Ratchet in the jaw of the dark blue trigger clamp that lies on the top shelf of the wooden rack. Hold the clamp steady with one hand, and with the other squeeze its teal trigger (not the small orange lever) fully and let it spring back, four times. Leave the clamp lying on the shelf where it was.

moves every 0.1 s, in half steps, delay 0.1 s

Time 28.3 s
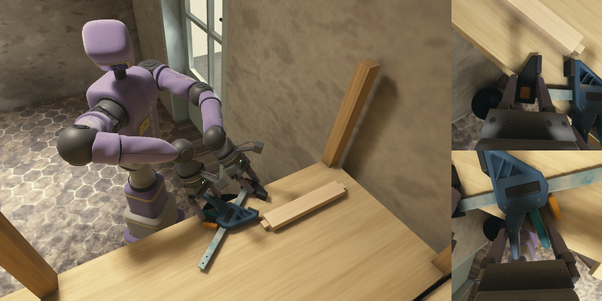C544 R495661364537590478450500414068e426600360 L527660382564569466454499411033e483627454

R497462505
R496460507500502500469
R493476517499506502500
R490494528501510502500
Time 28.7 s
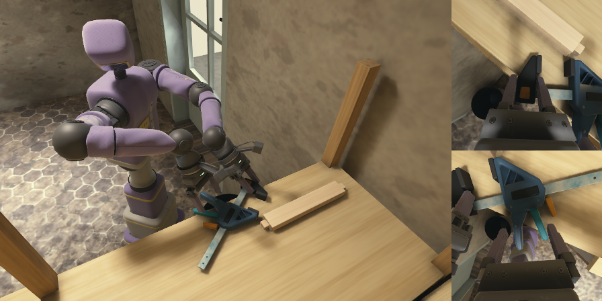C544 R495654366536590477448500415068e425597362 L527660382564569466454499411033e483627453

R491500533501512502500
R492502531501512502500
R493512519
R496522507
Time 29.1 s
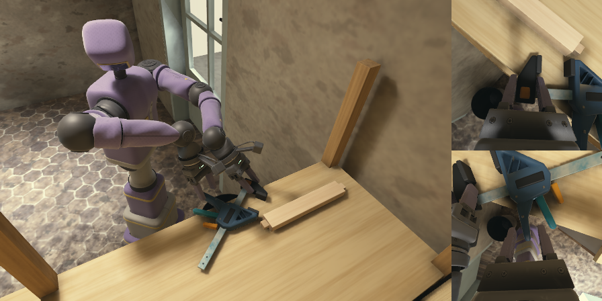C544 R494655371533591475441500419037e427594364 L527660382564569466454499411033e483627453

R497526503
R497526503500500500500
R497522503
R497516503
